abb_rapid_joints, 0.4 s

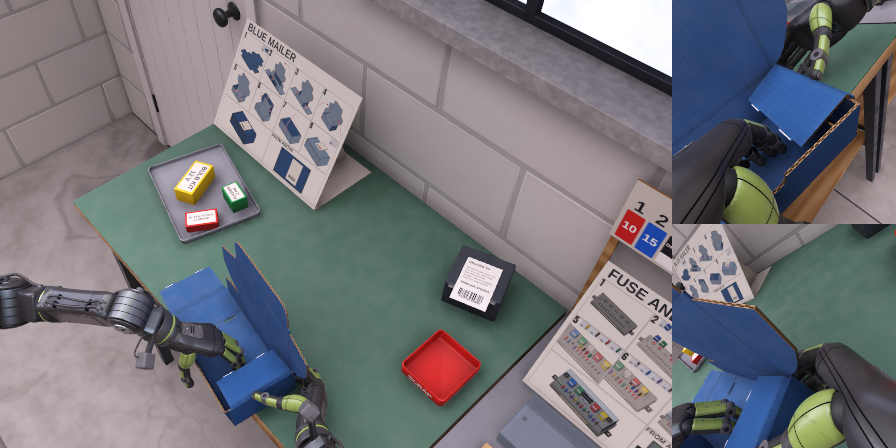R joints 93 43 -134 91 51 23 120, 507 -82 914, -21 92 -33, 96 14 -24, 81, tips 18 -1 126, 21 93 126, 4 97 125, -13 96 121, -27 91 108. L joints 35 32 -51 115 40 -69 36, 432 31 872, -10 -23 -97, -88 47 -3, 79, tips 15 -1 124, 21 -92 125, 4 -99 127, -12 -93 121, -28 -92 108. Torso joints 434. Base. Camera 236 -541 2012, 43 47 -77, 74 -67 0
T_ROB_R: MoveAbsJ [92.6,42.8,-134.4,91.5,51.1,22.7,120.5], vmax, fine, tool0;
T_ROB_R: g_MoveTo 81.2;
T_ROB_R: Set_thumb [18.1,-1.0,125.9];
T_ROB_R: Set_index [21.2,93.4,126.1];
T_ROB_R: Set_middle [3.9,97.0,125.5];
T_ROB_R: Set_ring [-12.5,96.3,121.4];
T_ROB_R: Set_little [-27.2,91.2,108.4];
T_ROB_L: MoveAbsJ [35.0,32.1,-50.6,115.3,39.8,-69.0,36.5], vmax, fine, tool0;
T_ROB_L: g_MoveTo 79.1;
T_ROB_L: Set_thumb [15.0,-1.5,124.1];
T_ROB_L: Set_index [20.6,-92.3,125.2];
T_ROB_L: Set_middle [3.8,-98.8,126.9];
T_ROB_L: Set_ring [-12.5,-92.5,121.4];
T_ROB_L: Set_little [-27.6,-92.0,107.9];
Set_torso [434.3];
Set_base [0.0,0.0,0.0];

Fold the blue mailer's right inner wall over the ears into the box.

T_ROB_R: MoveAbsJ [91.7,43.2,-133.3,92.2,51.6,20.9,119.1], vmax, fine, tool0;
T_ROB_R: g_MoveTo 64.0;
T_ROB_R: Set_thumb [15.4,11.8,126.8];
T_ROB_R: Set_index [20.6,86.1,126.5];
T_ROB_R: Set_middle [3.8,95.4,125.5];
T_ROB_R: Set_ring [-12.6,93.3,121.4];
T_ROB_R: Set_little [-27.2,93.3,107.4];
T_ROB_L: MoveAbsJ [38.4,33.0,-45.9,116.3,50.2,-71.9,37.2], vmax, fine, tool0;
T_ROB_L: g_MoveTo 76.7;
T_ROB_L: Set_thumb [14.9,-1.4,124.1];
T_ROB_L: Set_index [20.6,-92.4,125.2];
T_ROB_L: Set_middle [3.7,-93.2,125.5];
T_ROB_L: Set_ring [-12.4,-92.9,121.5];
T_ROB_L: Set_little [-27.5,-92.2,107.8];
Set_base [0.1,0.0,0.0];
